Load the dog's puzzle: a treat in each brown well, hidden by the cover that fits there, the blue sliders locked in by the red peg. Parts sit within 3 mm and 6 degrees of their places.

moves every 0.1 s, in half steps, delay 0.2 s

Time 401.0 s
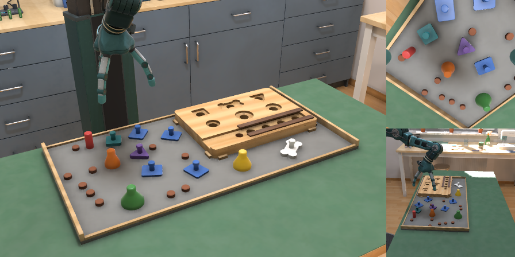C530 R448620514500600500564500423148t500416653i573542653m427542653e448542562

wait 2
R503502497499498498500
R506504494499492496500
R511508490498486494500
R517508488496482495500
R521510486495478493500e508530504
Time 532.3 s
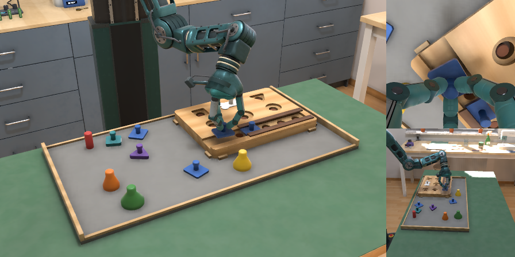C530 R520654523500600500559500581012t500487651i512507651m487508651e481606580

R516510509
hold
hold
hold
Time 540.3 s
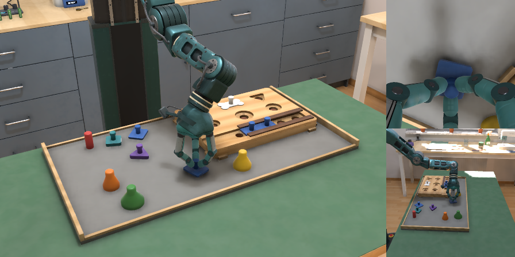C530 R497663492500600500584500554012t500487651i513507651m488507651e478593557

R521464529500462500500t500514493
R527470535500460500500
R531478540500460500500
R534482541500460500500
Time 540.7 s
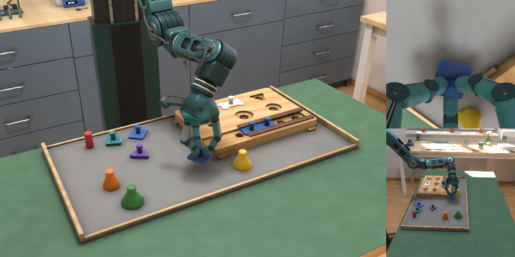C530 R501656497500600500567500574012t500487651i513507651m488507651e476600565

R535488543500460500500
R535490543500460500500
R535494543500460500500
R535496543500460500500
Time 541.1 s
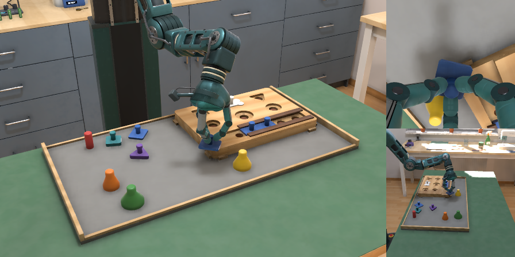C530 R508653506500600500543500590012t500487651i513507651m488507651e475605573

R535498543500460500500
R535498545502458499500
R535500545502460499500
R535502543500460500500
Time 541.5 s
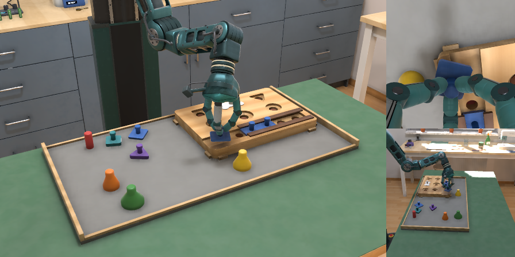C530 R515652515500600500515500599012t500487651i513507651m488507651e474608580

R531508540500462500500
R530510536501464497500
R522514526501472497500
R512514515500482500500
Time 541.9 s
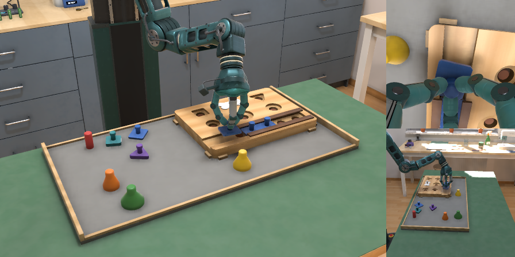C530 R523654524500600500485500599012t500487651i513507651m488507651e473611585

R505510507500492500500
hold
R500500500
hold
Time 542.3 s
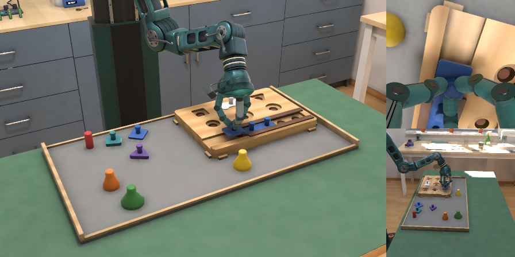C530 R524655525500600500480500598012t500487651i513507651m488507651e472611586

hold
R500502500
R502504499
R502508499
R502510499
R500512500
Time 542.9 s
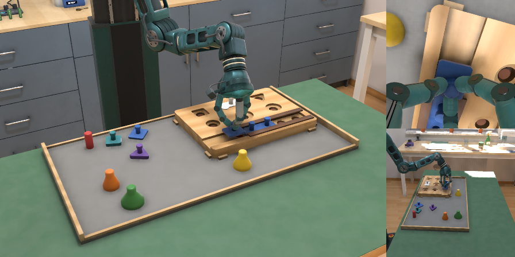C530 R524656525500600500480500598012t500487651i513507651m488507651e472611586

R498512501
R498510501
R500510500
hold
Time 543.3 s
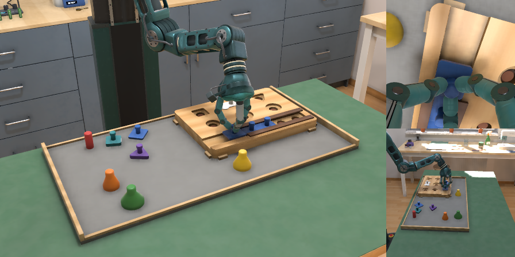C530 R524659525500600500480500598012t500487651i513507651m488507651e472611586

hold
R500500500
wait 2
R503498501
R510498505
R521498512
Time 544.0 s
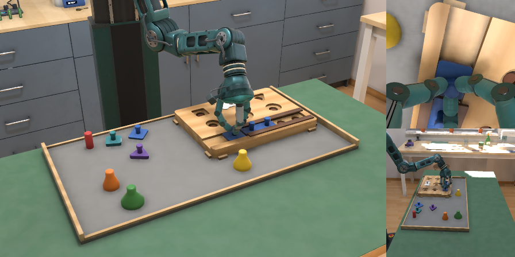C530 R524659525500600500480500598012t500487651i513507651m488507651e472611586

R531498516
R536498519
R539500520
R536500519
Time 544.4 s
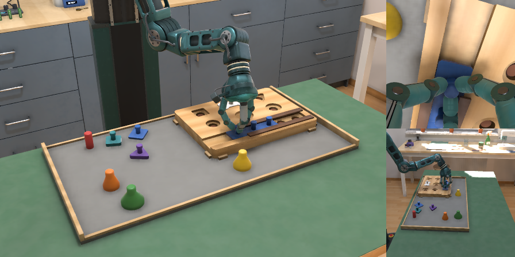C530 R529659528500600500480500598012t500487651i513507651m488507651e475610587

R531498516
R524498513
R515498507
hold
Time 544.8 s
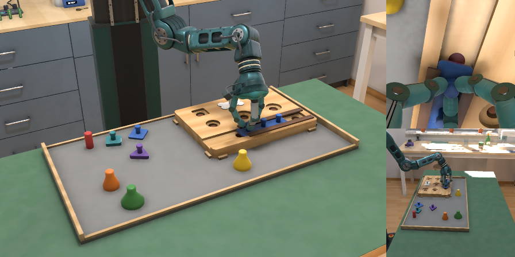C530 R536659531500600500480500598012t500487651i513507651m488507651e479609587

hold
hold
Rt500507497i490494495m510495495
Rt500501500i499500500m501500500
Rt500499500i501500500m499500500
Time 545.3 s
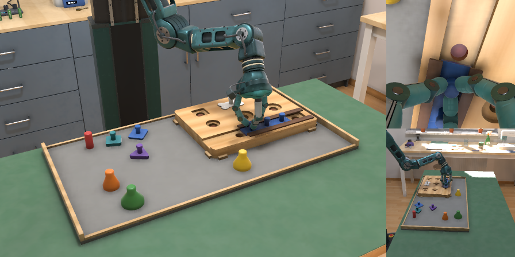C530 R537659532500600500480500598012t500486651i513508651m488507651e480609587

Rt500499500i501501500m499501500
Rt500498499i501501499m499501499
Rt500498499i502501499m498501499
Rt500494500i505503500m495503500
Rt500494501m495503501
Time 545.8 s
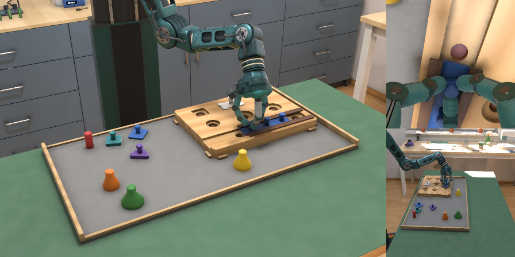C530 R537659532500600500480500598017t500484651i515509651m486508651e480609587

Rt500495501i503502501
hold
R500490500
R498472501
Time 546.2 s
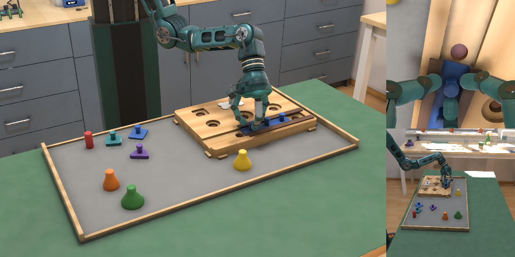C530 R537659532500600500480500598028t500478652i520511652m481511652e480609587

R482462485500502500500
R455470459500506500500
R432484435500508500500
R420496425501510502500
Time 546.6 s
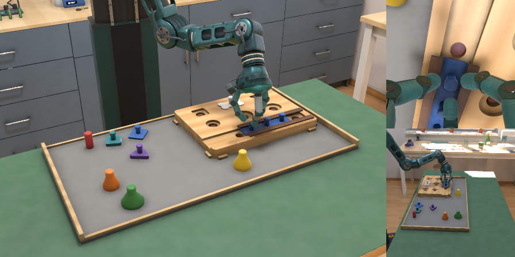C530 R535654530500600500481501598029t500477652i520511652m481511652e478609585

R417500422500510500500
R417500423500510500500
R415500424500510500500
R417500423500510500500
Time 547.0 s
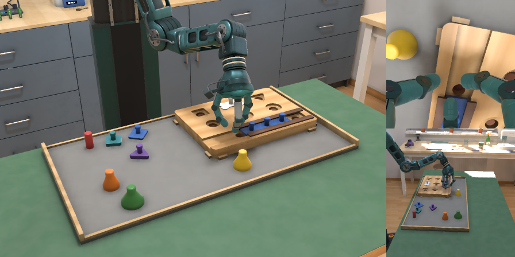C530 R519652515500600500488500599029t500477652i520511652m481511652e472609579

R417502422498510501500
R417502422498510501500
R417500422500510500500
R417500423500510500500
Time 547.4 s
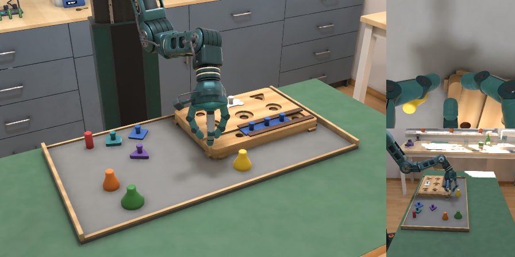C530 R501653499500600500495500600029t500477652i520511652m481511652e467607572

R417500423498510501500
R417500423498510501500
R417500423498510501500
R417500423498510501500
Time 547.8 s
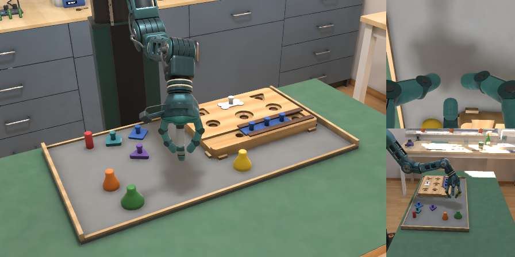C530 R484653483500600500502500600029t500477652i520511652m481511652e462602561

R420502425498510501500
R426504429500510500500
R437508444500508500500
R459514462498506501500
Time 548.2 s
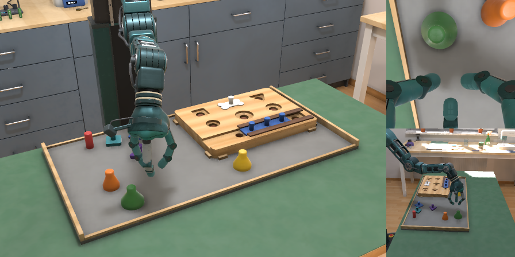C530 R467653467500600500509500600029t500477652i520511652m481511652e457592548

R478514480
R493508492
hold
hold
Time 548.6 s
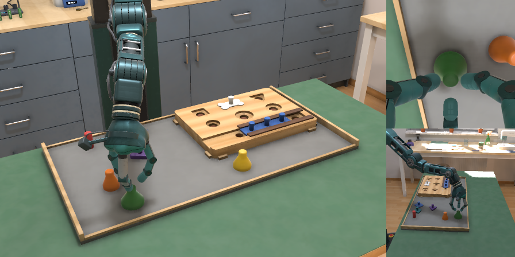C530 R459656460500600500513500599029t500477652i520511652m481511652e454586542

hold
R500512500
R500524500
R500528500
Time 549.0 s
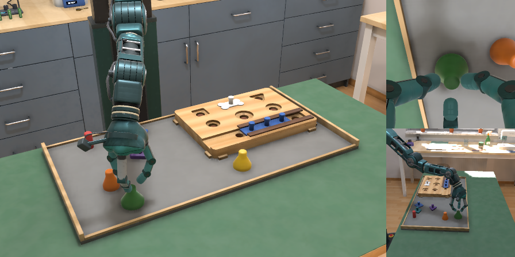C530 R459656460500600500513500599029t500477652i520511652m481511652e454586542

R500524500
R501514502
hold
hold
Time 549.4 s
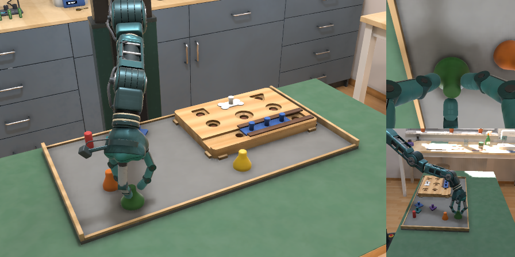C530 R459662460500600500513500599029t500477652i520511652m481511652e455584540

R500500500t500505500i497498500m504498500
hold
Rt500505500i496498500m504498500
Rt500505500i496498500m504498500
